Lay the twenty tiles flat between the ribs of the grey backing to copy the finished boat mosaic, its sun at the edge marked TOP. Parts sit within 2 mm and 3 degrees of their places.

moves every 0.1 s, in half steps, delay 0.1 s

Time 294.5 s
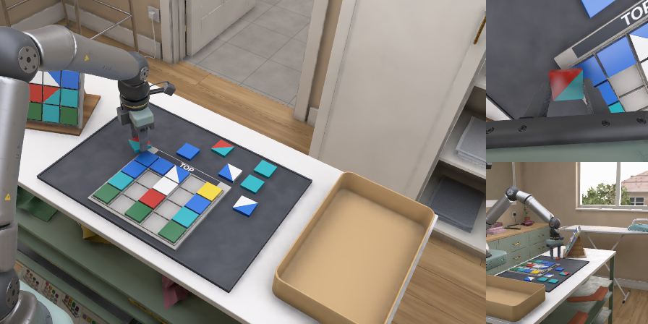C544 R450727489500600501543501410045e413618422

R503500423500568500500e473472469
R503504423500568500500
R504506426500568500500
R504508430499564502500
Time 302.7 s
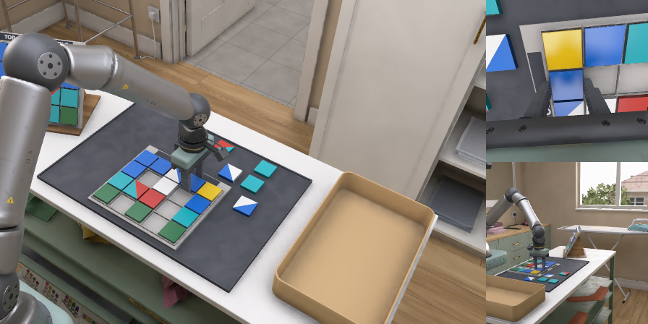C544 R486734464500600500447500415045e425622423

R500502500500502500509
R500502500500500500500
R500500500
R502494501
R503486504
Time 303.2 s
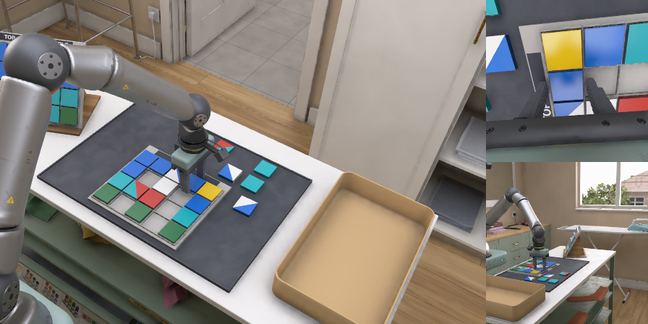C544 R486734464500600500446500416054e425622423

R506476514
R514470530
R523474547
R534486566500502500500
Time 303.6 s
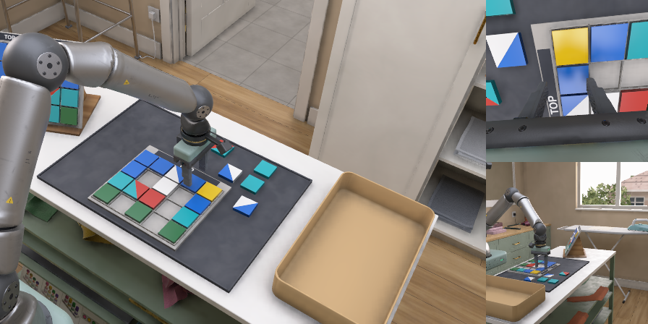C544 R488729467500600500446500416054e425622423

R543498584
R550508597
R549514594500502500500
R543518584
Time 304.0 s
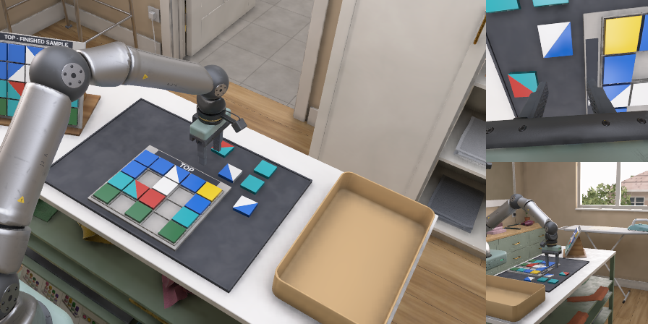C544 R497728485500600500446500416054e432634432

R531518563
R520516541
R511510523
R504506509
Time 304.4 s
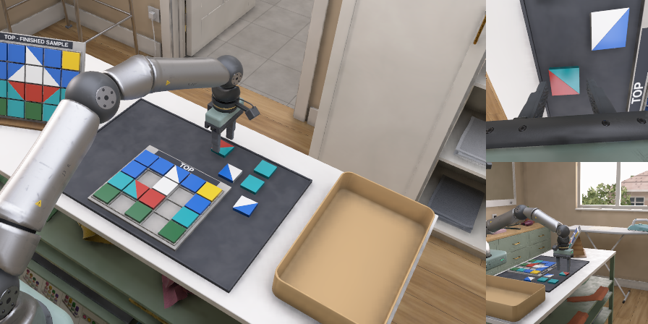C544 R504731499500600499445499417054e441650438

hold
hold
hold
R497504496500504500500
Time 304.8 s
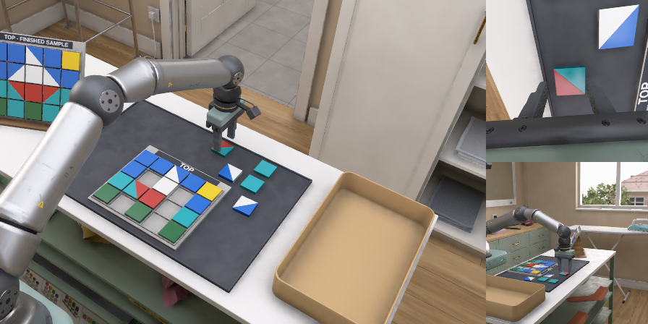C544 R504732500500600500445500417054e442652438

R495508493500506500500
R496512494
R499512497
R500512500
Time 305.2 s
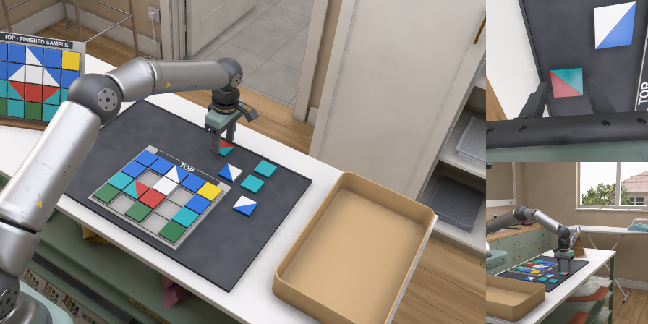C544 R504734499500600500443500418054e441651438

R500510500
hold
hold
hold
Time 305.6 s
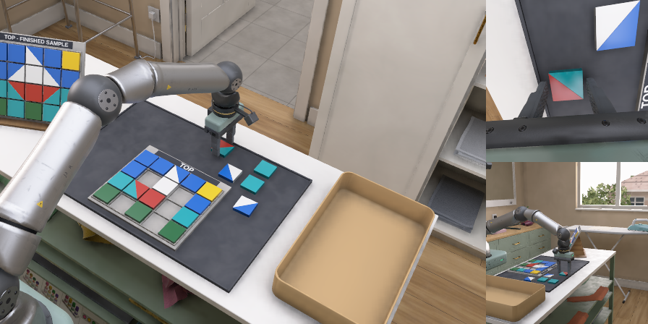C544 R504736499500600500443500418054e441652439

R500500500500500500487
hold
hold
hold
R498494499500500500494
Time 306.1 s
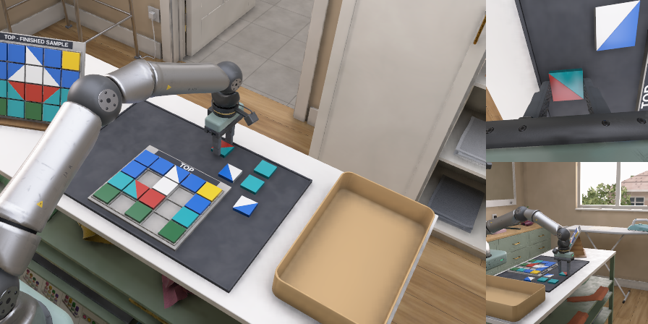C544 R504736499500600500443500418045e441652439

R497486496
R493474487
R487462473
R476462454e462440481
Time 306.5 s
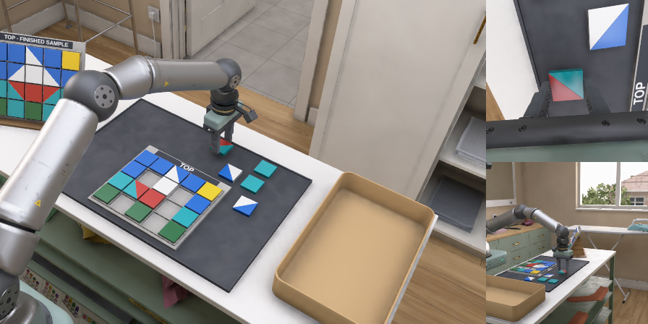C544 R503732497500600500443500418045e440649438

R463476435500498500500
R454488421
R450490408
R448494402497498501500
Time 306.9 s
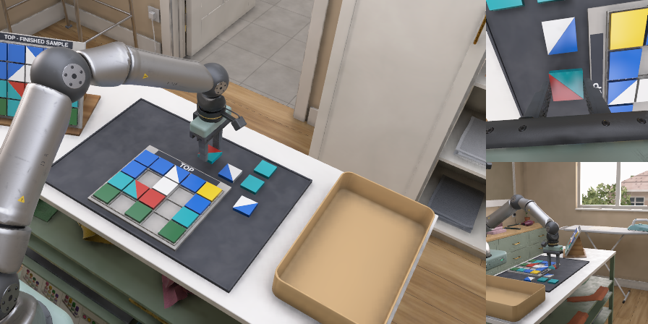C544 R494727482500600501444501417045e430633432

R446498402497496501500
R446502402
R446504402500498500500
R450508408
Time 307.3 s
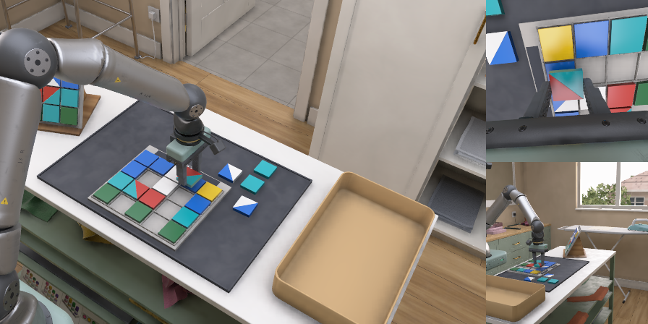C544 R482727460500600500445501416045e422618419

R456510422497498501500
R469510442497498501500
R479510462
R490508479
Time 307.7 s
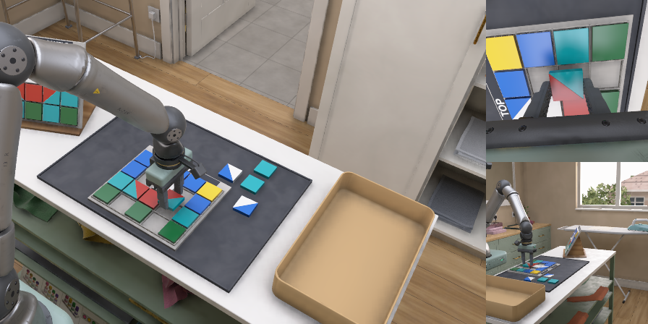C544 R474729444500600500446500416045e418609409

R497504492
hold
R500498500
hold
R499504502
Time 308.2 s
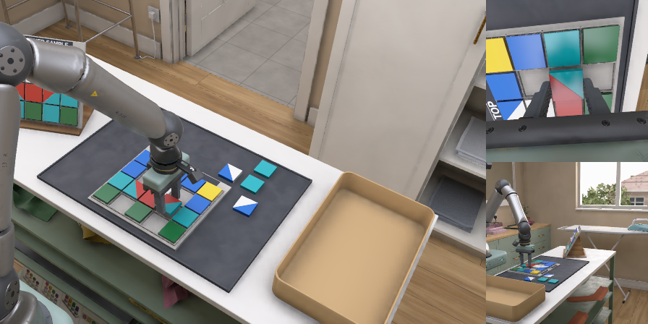C544 R473730442500600500446500416045e417608408

R499512502
R500516500
R500514500
R500510500
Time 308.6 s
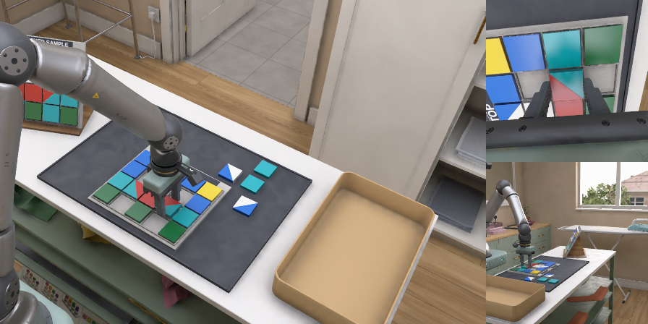C544 R473732442500600500446500416045e418609409

R500508500
hold
R500502500
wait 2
R500500500500500500514
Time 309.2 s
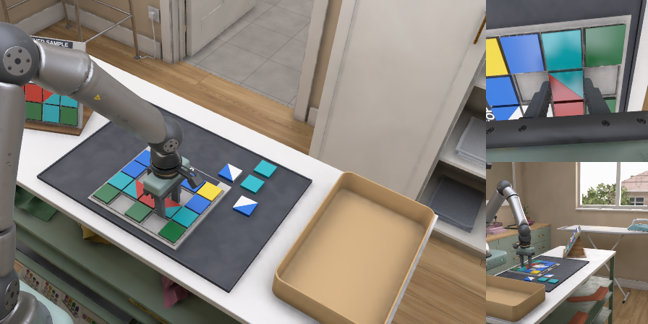C544 R473734443500600500446500416045e419610410

R500500500500500500509
hold
hold
R502496501
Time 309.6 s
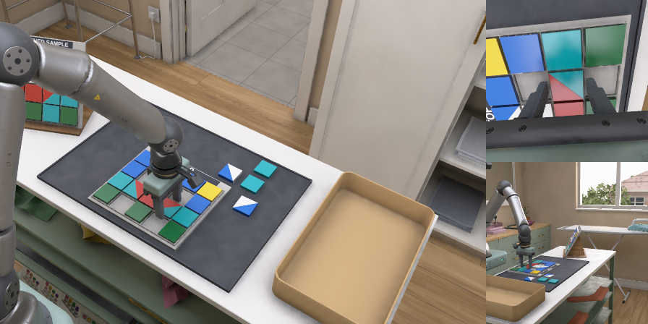C544 R473734443500600500446500416054e419610410

R504486502500498500500
R507478508500490500500
R516472517500478500500
R529474526500464500500e511504505
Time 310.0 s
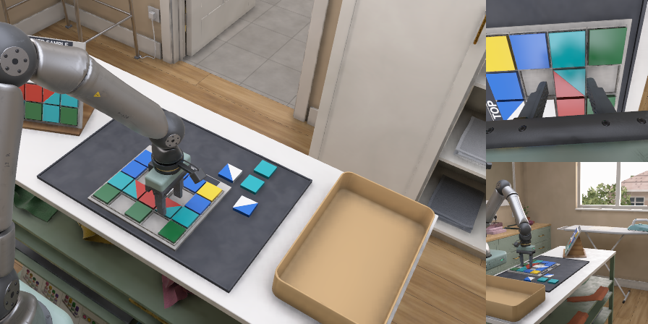C544 R474730444500600500451500413054e418609409

R542484537500450500500
R552494548500436500500
R559498556500426500500
R563500558500422500500
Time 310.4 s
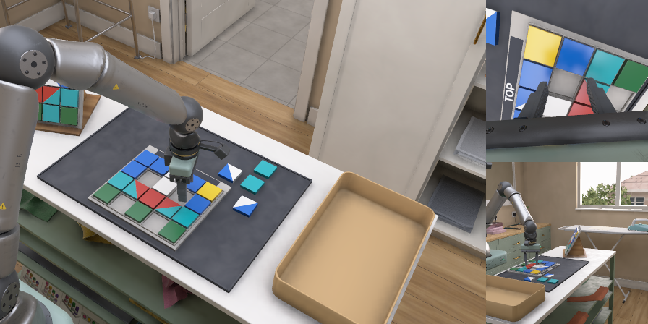C544 R484727453500600500492500400054e424612412

R564504559500422500500
R564508559503422499500
R563512558503422499500
R558514554500426500500
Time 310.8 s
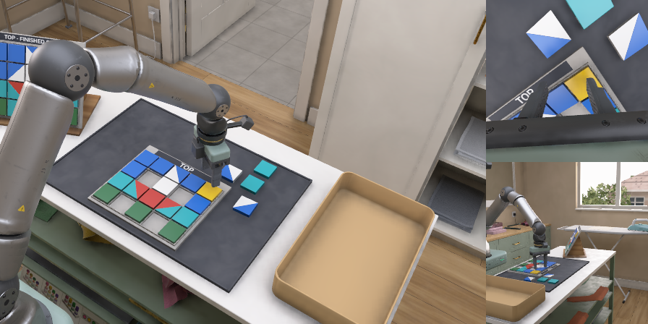C544 R498728466500600500550500414054e437620417

R550516547500438500500
R538514537501454498500
R524512523501468498500
R513510513501482498500
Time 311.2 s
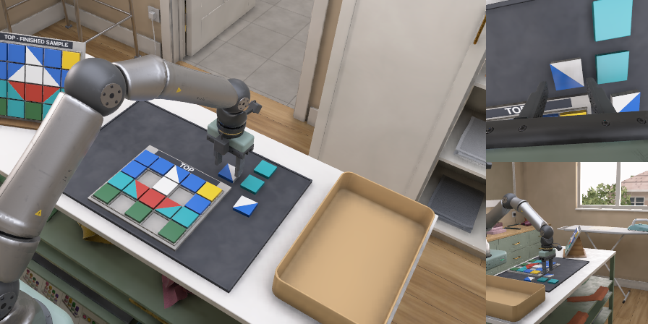C544 R508731476500600500582500443054e448631421

hold
R500500500502500501500
hold
hold
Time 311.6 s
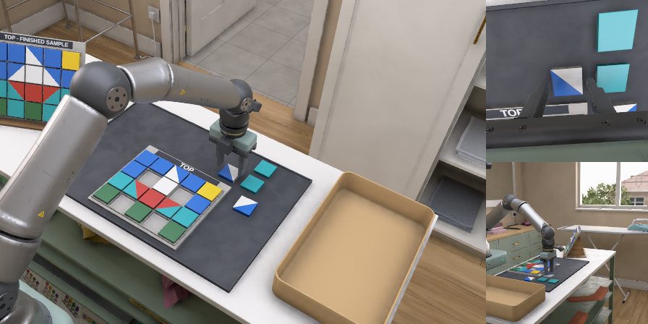C544 R509732477500600500585500447054e450633422

R500508500
R500516500
R500518500
R500512500
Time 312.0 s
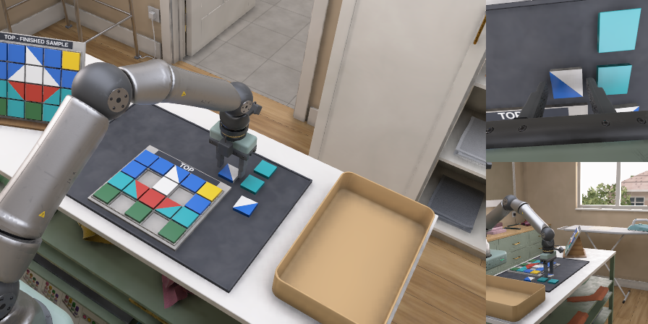C544 R509734477500600500585500447054e450633422

hold
hold
hold
R500500500500500500487
hold
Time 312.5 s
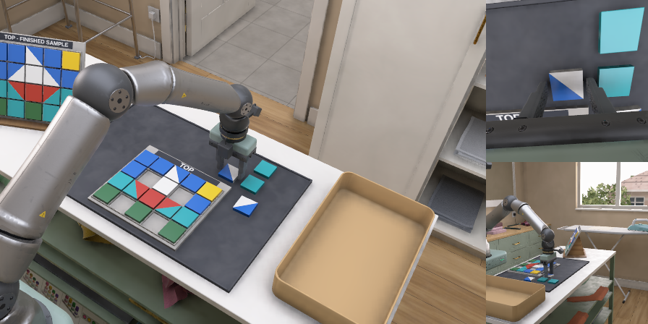C544 R509735477500600500585500447054e450634422

hold
hold
R498494499500502500494
R496486498500504500500
R487474498500510500500
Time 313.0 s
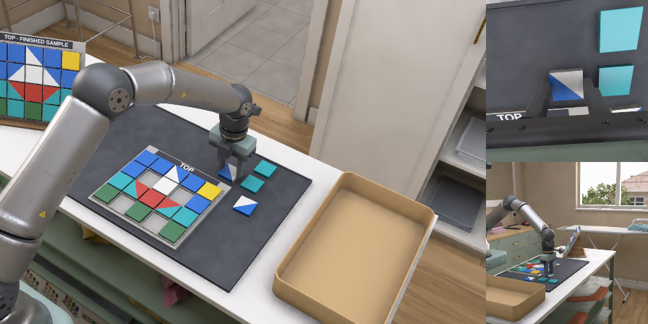C544 R509735476500600500584500446045e450634422

R476464495500520500500
R459464493500536500500
R443476489498552499500
R428486486497564501500
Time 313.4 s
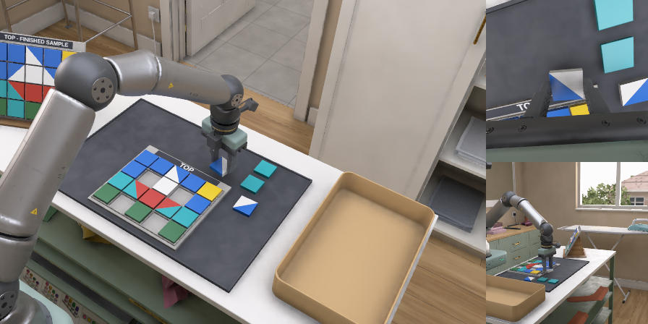C544 R502728475500600501570500429045e445628420

R419492484499572502500e428466497
R412494483500576500500
R410498484500578500500
R412502483500578500500
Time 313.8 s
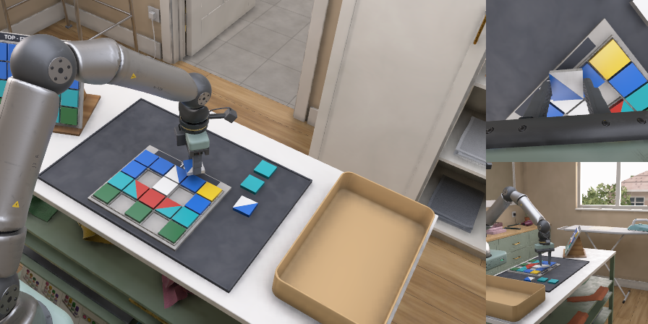C544 R484726472500600500522500402045e429620420

R413506481499578502500
R419508484499572502500
R430510487500564500500
R447510489500548500500
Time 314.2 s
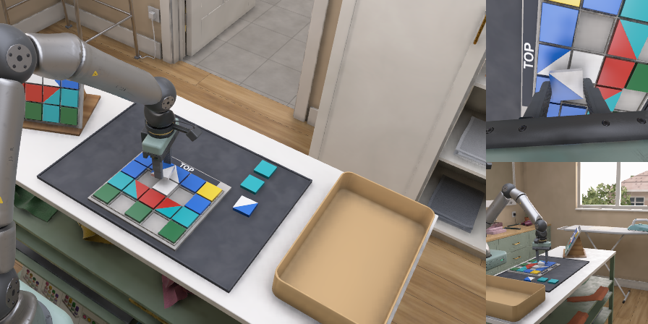C544 R465728468500600500465500406045e415615417

R466510492499530502500
R482508496499516502500
R493504501500508500500
hold
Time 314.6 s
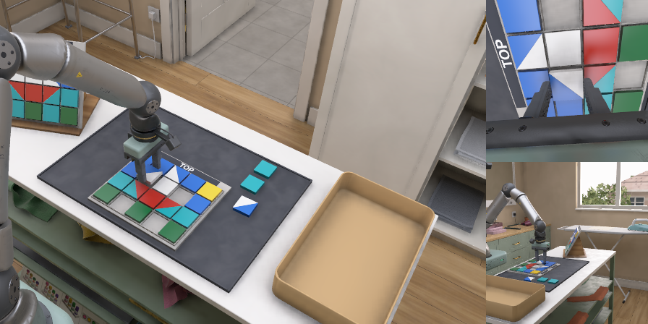C544 R458729466500600500447500416045e409614417

hold
hold
R500506500
R502512501
R502512501
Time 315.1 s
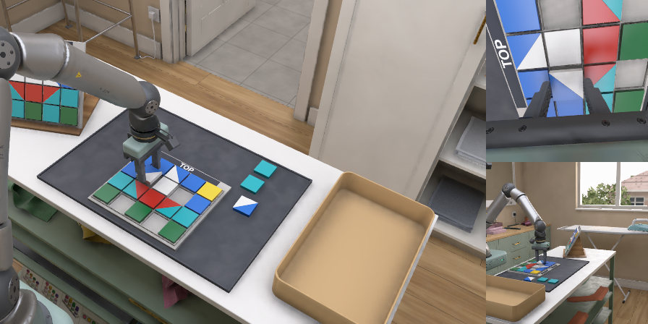C544 R458730467500600500446500416045e409614417

R500508500
R498506499
R500504500
R500502500
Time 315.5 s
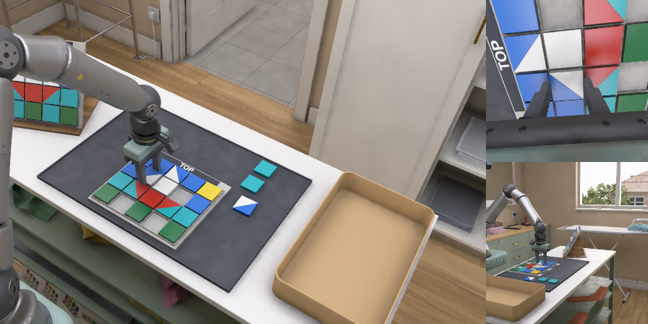C544 R458732467500600500446500416045e409615418

hold
hold
R500500500500498500514
R500500500500498500509
R500500500500500500500
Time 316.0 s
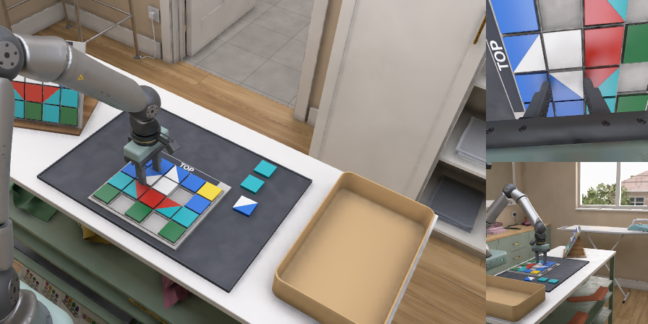C544 R459732467500600500447500415058e409615418

hold
R502496501
R504488500
R513478496
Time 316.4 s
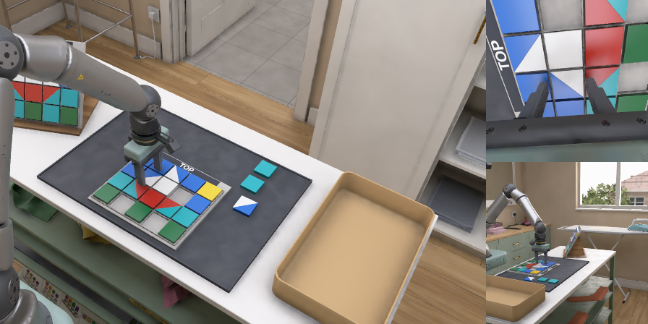C544 R459732467500600500447500415054e409615418

R527470491
R549474487500498500500
R570486481
R587496474500498500500
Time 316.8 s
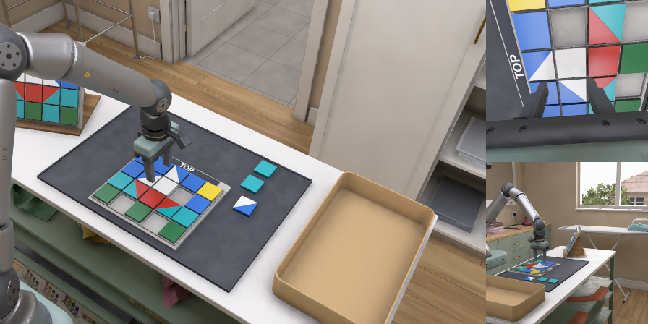C544 R467726464500600500447500415054e412613416

R598500471500498500500
R603504469500498500500
R605506470500496500500
R605510470
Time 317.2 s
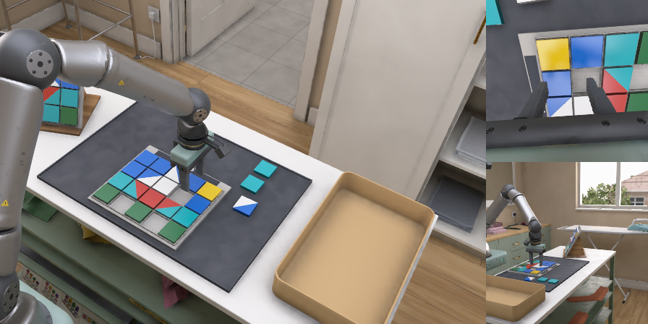C544 R489727458500600500449500414054e424616417

R605514470501498498500e563534514
R598516471501498498500
R584516475501498498500
R563516482500498500500
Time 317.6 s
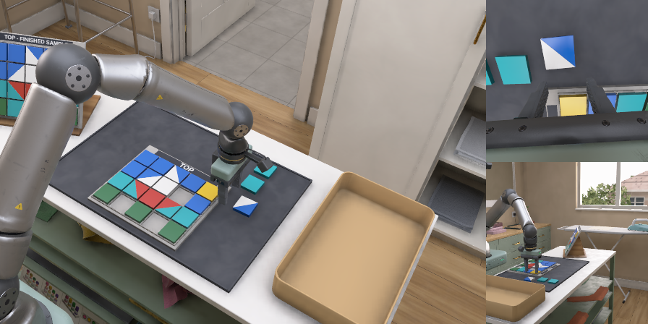C544 R511730451500600500451500413054e438624420

R539514488
R521508493
R508502497
hold
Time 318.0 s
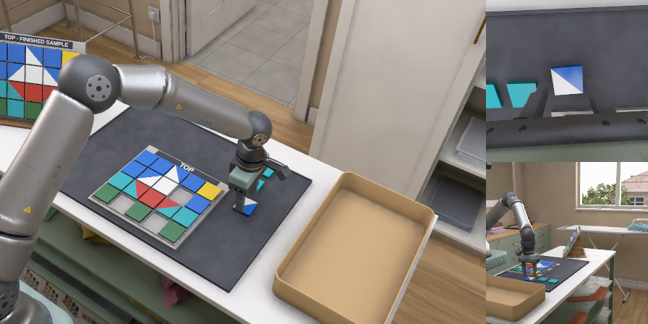C544 R519732449500600500451500413054e446628420

hold
R500500500
R501506498
R499514497500498500500
R498518499
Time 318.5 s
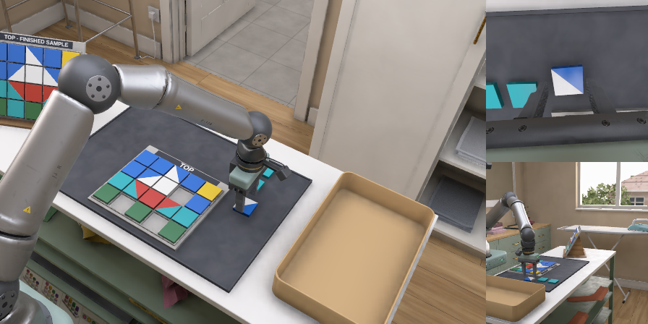C544 R519733449500600500451500413054e446629420

R500514500
R500508500
hold
hold
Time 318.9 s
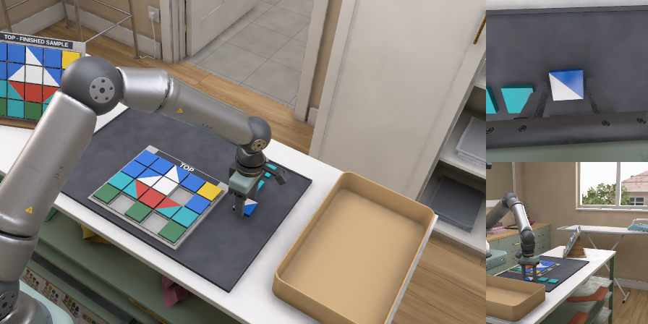C544 R519736449500600500452500412054e447630421

R500500500500500500487
hold
hold
hold
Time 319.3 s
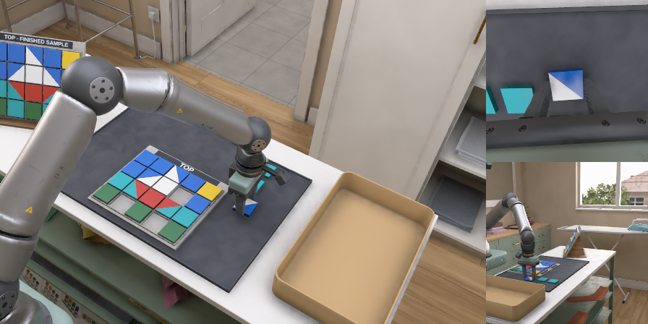C544 R519736449500600500452500412045e447630421

R500498500
R499490502500498500494
R495478502500494500500
R486468502500486500500
R475464501500474500500
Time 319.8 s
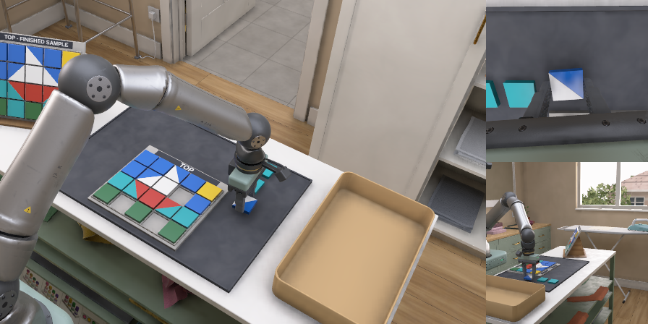C544 R518732449500600500455500411045e446628420

R462472505500458500500
R450484506500444500500
R440490508500434500500
R434492507500428500500
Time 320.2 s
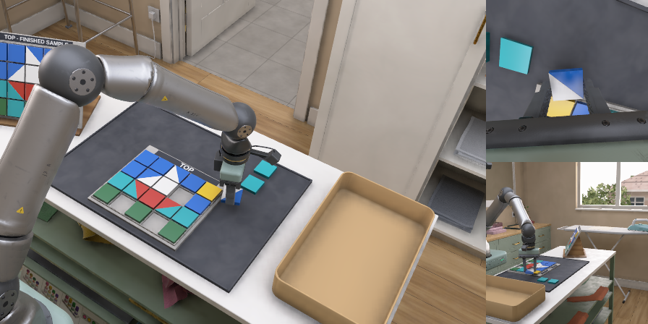C544 R509727450500600500490500401045e441621416

R431496508500426500500
R431500508500426500500
R431504508498426499500
R434506507498428499500
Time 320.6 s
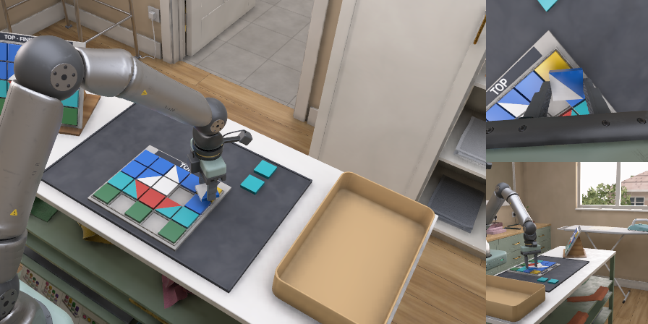C544 R493727452500600500546500411045e435614409

R443508507499436502500
R453510505499446502500
R466510505500464500500
R479508503500478500500
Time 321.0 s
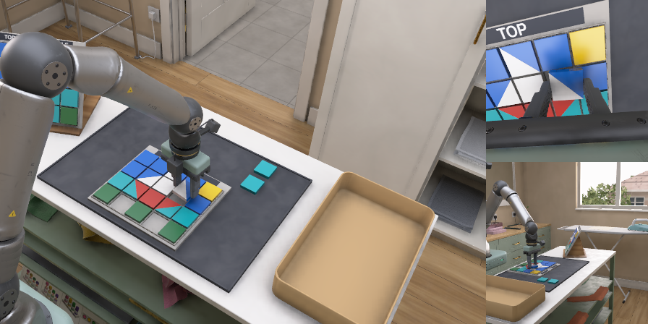C544 R481729453500600500580500441045e432611406

R490504502
R498502499500498500500
hold
hold
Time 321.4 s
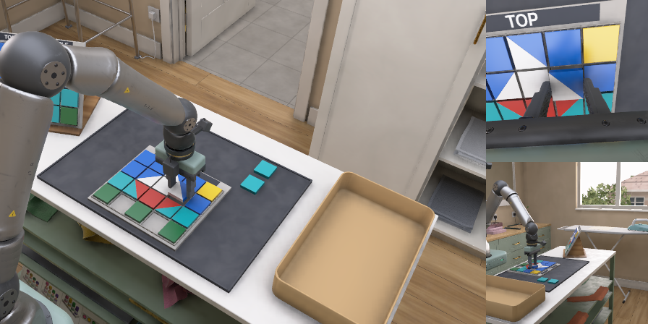C544 R479730453500600500584500446045e432610406

R500504500
R499510497500498500500
R499512497
R500510500
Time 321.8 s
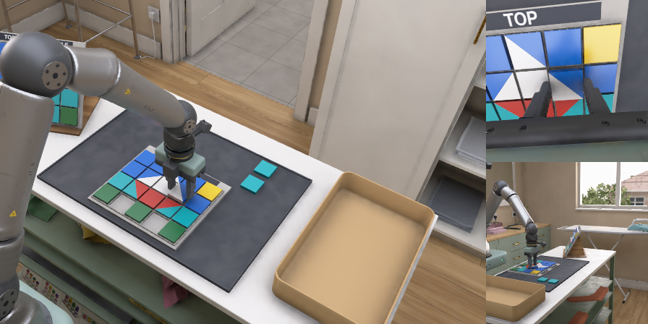C544 R479731453500600500585500447045e432611406

R499506502
R500504500
hold
hold
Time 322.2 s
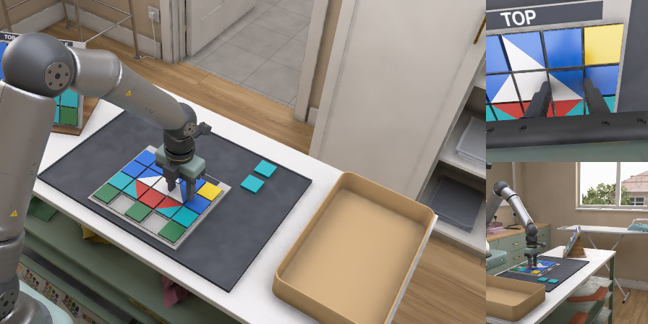C544 R479732453500600500585500447045e432611407

hold
R500500500500500500514
R500500500500500500509
hold
hold
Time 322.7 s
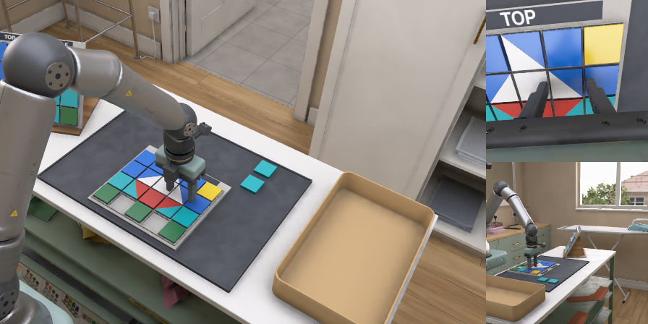C544 R479733453500600500585500447054e433611407

R502496501
R504486502
R513478506
R524472514
R542476523
